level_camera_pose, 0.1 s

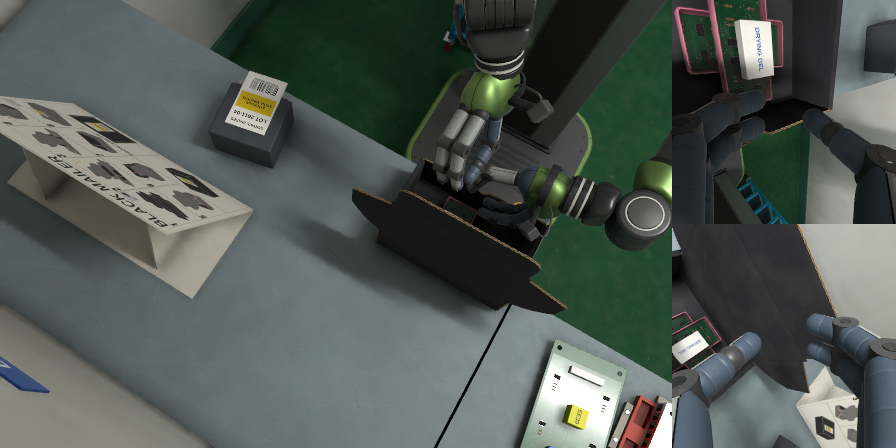R 179 726 316, -26 63 -73, -66 -67 -35, 36, tips 0 -27 145, 12 26 147, -12 26 146. L 252 897 350, -62 75 22, -60 -63 49, 29, tips 0 24 145, 12 -23 147, -12 -22 147. Base. Camera 1812, 1 95 32, 100 -1 0
R545682329474563427434433465036t500500500i500500500m500500500 L563724337438575522440437549029t500500500i500500500m500500500 B500500500

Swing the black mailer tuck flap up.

R542679322478560423450425456036 Li500500499
